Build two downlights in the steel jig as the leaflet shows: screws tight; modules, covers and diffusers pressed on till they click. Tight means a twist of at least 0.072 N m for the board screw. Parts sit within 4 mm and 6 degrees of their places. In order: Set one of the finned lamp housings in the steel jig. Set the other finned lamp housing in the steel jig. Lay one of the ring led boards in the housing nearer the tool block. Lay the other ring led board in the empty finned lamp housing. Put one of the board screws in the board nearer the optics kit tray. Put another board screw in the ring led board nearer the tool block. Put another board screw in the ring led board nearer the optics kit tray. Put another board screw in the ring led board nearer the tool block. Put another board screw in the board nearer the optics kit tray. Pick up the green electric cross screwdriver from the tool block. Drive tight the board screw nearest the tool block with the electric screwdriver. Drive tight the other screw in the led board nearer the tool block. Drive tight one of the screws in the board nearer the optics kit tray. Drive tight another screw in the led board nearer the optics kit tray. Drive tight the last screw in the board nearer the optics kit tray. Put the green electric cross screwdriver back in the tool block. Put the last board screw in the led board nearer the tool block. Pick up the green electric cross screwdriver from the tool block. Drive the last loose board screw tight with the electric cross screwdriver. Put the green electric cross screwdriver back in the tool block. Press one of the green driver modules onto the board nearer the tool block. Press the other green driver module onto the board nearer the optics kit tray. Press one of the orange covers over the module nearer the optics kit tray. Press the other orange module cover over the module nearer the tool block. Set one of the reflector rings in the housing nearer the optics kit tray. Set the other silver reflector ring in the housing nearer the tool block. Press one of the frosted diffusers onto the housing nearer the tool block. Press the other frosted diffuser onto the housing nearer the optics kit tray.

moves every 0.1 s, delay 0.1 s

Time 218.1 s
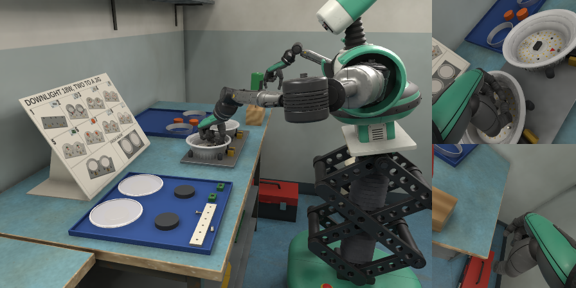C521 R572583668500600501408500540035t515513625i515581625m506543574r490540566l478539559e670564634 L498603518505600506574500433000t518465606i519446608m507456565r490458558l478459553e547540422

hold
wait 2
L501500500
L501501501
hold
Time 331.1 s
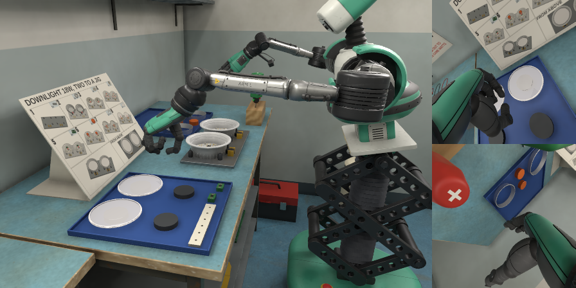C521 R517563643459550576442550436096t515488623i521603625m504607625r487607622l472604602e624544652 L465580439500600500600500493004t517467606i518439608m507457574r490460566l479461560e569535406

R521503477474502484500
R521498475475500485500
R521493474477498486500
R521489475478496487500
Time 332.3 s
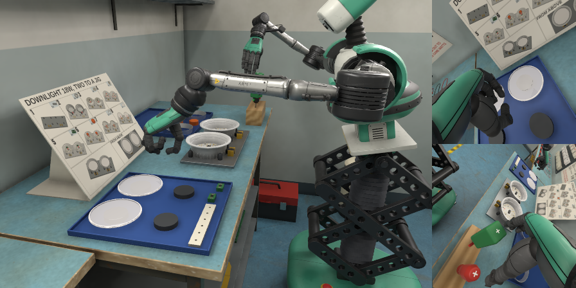C521 R543554616495599510472508404096t515488623i521603625m504607625r487607622l472604602e619544651 L465580440500600500600500493004t517467606i518439608m507457574r490460566l479461560e569534406

R509491494494497497500
R506494496496497498500
R504496498
R502498499499499499500
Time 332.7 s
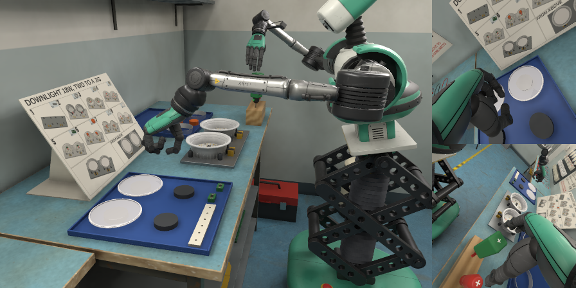C521 R547549613499600500478500402096t515488623i521604625m504607625r487607622l472604602e618545651 L465580439500600500600500493004t517467606i518439608m507457574r490460566l479461560e569534406

hold
hold
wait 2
Rt500509501i500497500m500496500r500496500l500497502
R500499501500501500500t500515501i500491500m500490500r500490500l501493504
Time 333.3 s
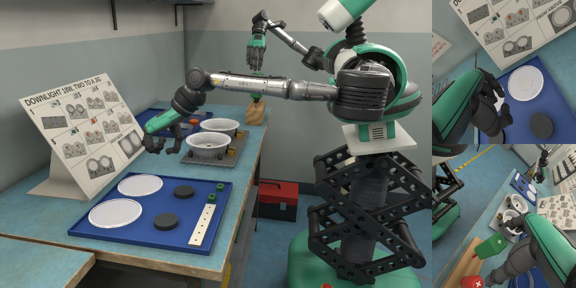C521 R547549612500600500478500402096t515488623i521604625m504607625r487607622l472604602e617545651 L465580440500600500600500493004t517467606i518439608m507457574r490460566l479461560e569534406

Rt499516501i500490500m500488500r500488500l501491505
R500500500t499512500i500492499m500488500r500488500l501491504
Ri500492499m500488500r500489500l500490504
R500500500t501514500i500495501m500496500r500494500l500495502
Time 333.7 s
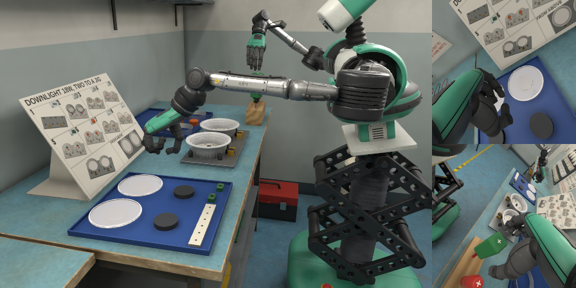C521 R547549613500600500477500403075t515504624i521593625m504595625r487595622l473595607e618545651 L465580440500600500600500493004t517467606i518439608m507457574r490460566l479461560e569534406

Rt500501500i500498500m500499500r500499500
R500500499500504500500t500503500i500498500m500499500r500498500
R500501497500508500500t500495500m500497500
R500502495500512500500t500497500r500498500
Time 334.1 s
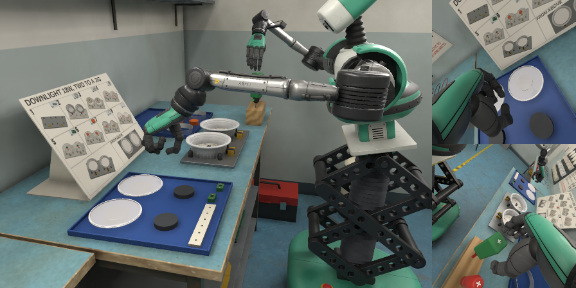C521 R547549612500600500475500403063t515511624i521588626m504590625r487589622l473589609e618545651 L465580440500600500600500493004t517467606i518439608m507457574r490460566l479461560e569534406

R499503494500515500500
R499504494500517500500
R499504494500518501500
R499503494500517501500
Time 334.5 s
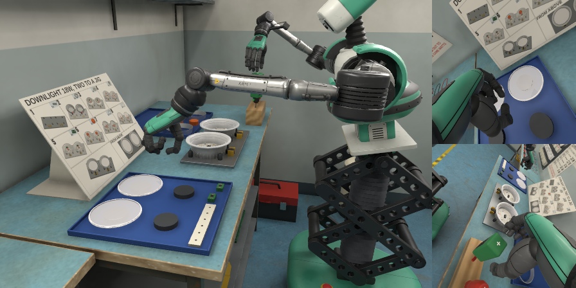C521 R546550610500600500459500409063t515508624i521586625m504587625r488587622l473589609e623543651 L465580439500600500600500493004t517467606i518439608m507457574r490460566l479461560e569534406

R499505494500516500500
R500514496500512500500
R500524497500508500500
R500528499500504500500
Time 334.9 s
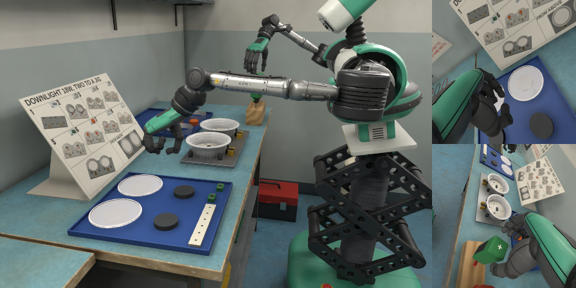C521 R546554608500600500437500422064t515508624i521586625m504587625r488587622l473589609e630541652 L465580439500600500600500493004t517467606i518439608m507457574r490460566l479461560e569534406

R500527500500502500500
R500523500
R500518500
R500510500
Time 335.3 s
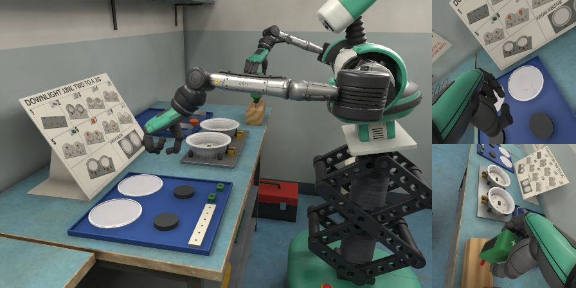C521 R546564607501600500434500425064t515508624i521586625m504587625r488587622l473589609e636540651 L465580440500600500600500493004t517467606i518439608m507457574r490460566l479461560e569534406

hold
hold
hold
Rt500505500i500495500m500495500r500495500l500496500
hold
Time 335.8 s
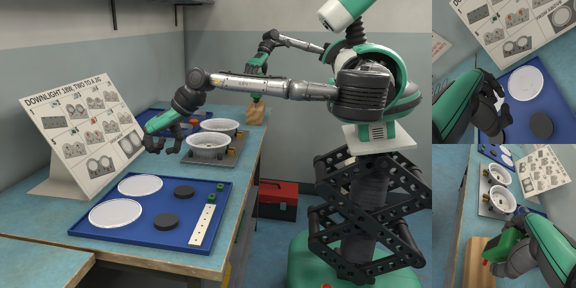C521 R546568607500600500434500425064t515508624i521586625m504587625r488587622l473589609e637540651 L465580439500600500600500493004t517467606i518439608m507457574r490460566l479461560e569534406

Rt500505500i500495500m500495500r500495500
Rt500504500i500495500m500495500r500495500l500496500
Rt500504500i500495500m500495500r500495500l500495500
Rt500504500i500495500m500495500r500495500
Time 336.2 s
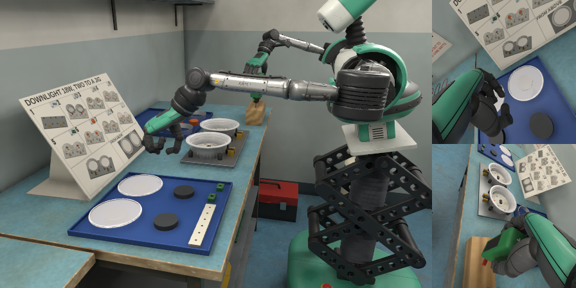C521 R546568607500600500434500425051t515514624i521579625m504580625r488580622l473584609e637540651 L465580439500600500600500493004t517467606i518439608m507457574r490460566l479461560e569534406

Rt500504500i500495500m500495500r500495500l500496500
Rt500504500i500495500m500495500r500495500l500496500
Rt500504500i500495500m500495500r500495500l500496500
Rt500504500i500495500m500495500r500495500l500496500
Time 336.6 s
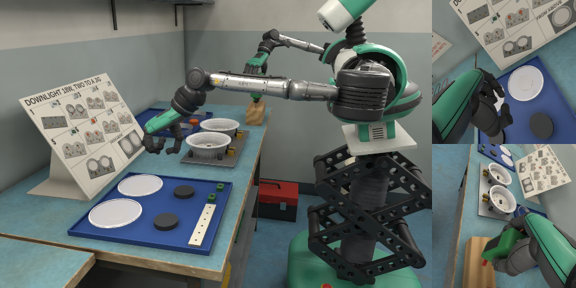C521 R546568607500600500434500425041t515518624i521574625m504574625r488574622l473578609e637540651 L465580439500600500600500493004t517467606i518439608m507457574r490460566l479461560e569534406

Rt500507499i500496499m500498499r500495500l500494500
Rt502526493i500487497m500494498l500494500
Rt504542484i500479493m500490496
Rt505546480i500476492m500487496r500493498
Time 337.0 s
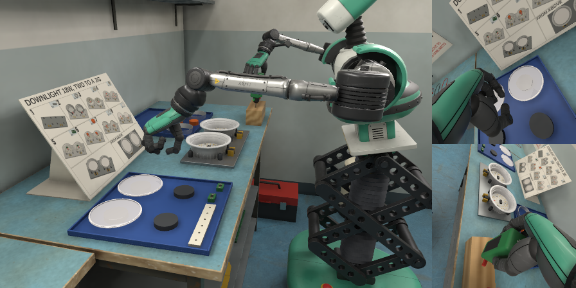C521 R546568607500600500434500425037t515520624i521572625m504573625r488570622l473571609e637540651 L465580440500600500600500493004t517467606i518439608m507457574r490460566l479461560e569534406

Rt505546480i499473491m500485495l500498500
Ri499472491m501484495r501492498l500497500
hold
hold
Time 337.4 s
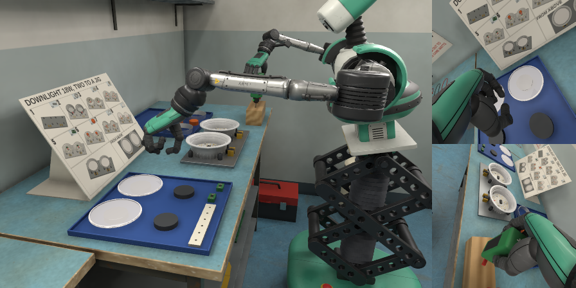C521 R546568607500600500434500425035t516522624i520572625m504572625r487568621l473569609e637540651 L465580439500600500600500493004t517467606i518439608m507457574r490460566l479461560e569534406

R500491500
R501480500
R501464499
R499455496
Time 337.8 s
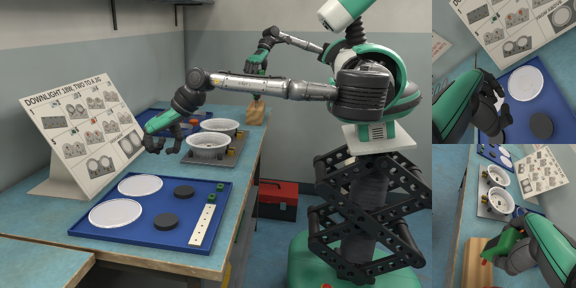C521 R546563608500600500434500425035t517522624i521572625m505572625r488568622l473568609e636540651 L465580440500600500600500493004t517467606i518439608m507457574r490460566l479461560e569534406

R489459485500503500500e463508501
R478472472499507500500
R469486461499510500500
R465496456499511500500
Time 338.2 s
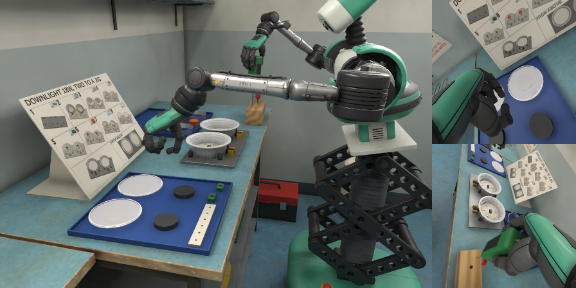C521 R542549602500600500431500428035t517521624i521572625m505572625r488568622l473568609e622543651 L465580440500600500600500493004t517467606i518439608m507457574r490460566l479461560e569535406

R464500454499511500500
R464501454499511501500t502546479
R464501454499511501500
R464502455499511501500
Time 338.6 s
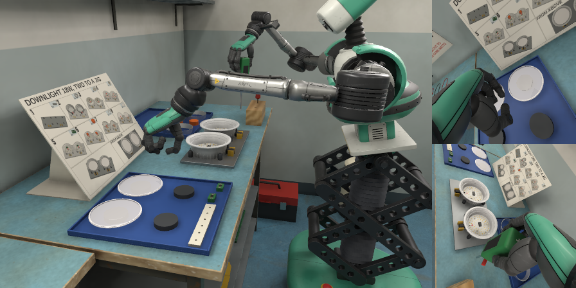C521 R525549581501600498419500441035t517522624i521572625m505572625r488568622l473568609e599545645 L465580440500600500600500493004t517467606i518439608m507457574r490460566l479461560e569535406

R466507457499511501500
R470513461500510501500e469498478
R480520473500506501500
R489522486500503501500
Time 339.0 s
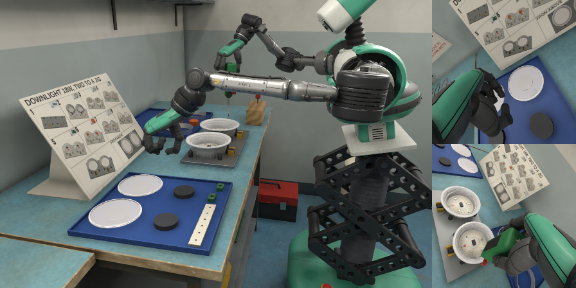C521 R513552565501600498412499453035t516522624i521572625m505572625r488568622l473568609e582544635 L465580439500600500600500493004t517467606i518439608m507457574r490460566l479461560e569535406

R496516496
hold
hold
hold
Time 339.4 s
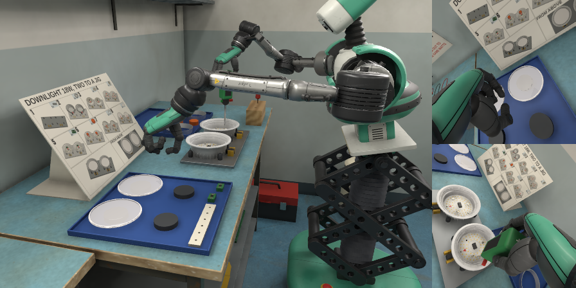C521 R510558562500600498411499455035t516521624i521572625m505572625r488568622l473568609e580547633 L465580440500600500600500493004t517467606i518439608m507457574r490460566l479461560e569535406

R497500496500501499500
R494500493
R495500494501500499500
hold
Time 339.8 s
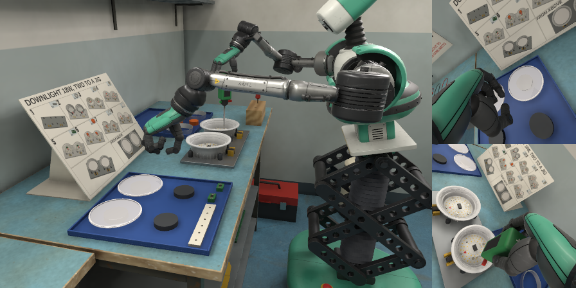C521 R508559560501600498410500456035t516521624i521572625m505572625r488568622l473568609e579547632 L465580439500600500600500493004t517467606i518439608m507457574r490460566l479461560e569535406

hold
hold
hold
hold
R501498500
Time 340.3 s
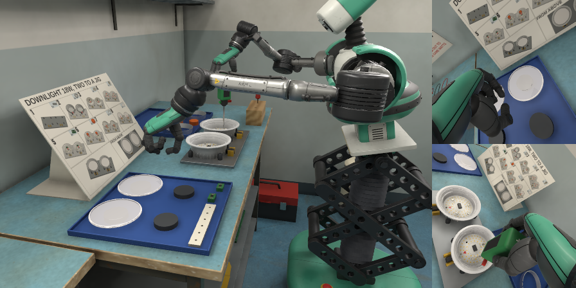C521 R508559560501600498411500455035t516521624i521572625m505572625r488568622l473568609e578546631 L465580440500600500600500493004t517467606i518439608m507457574r490460566l479461560e569535406

hold
hold
R500498500
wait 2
R503499499
R505499498
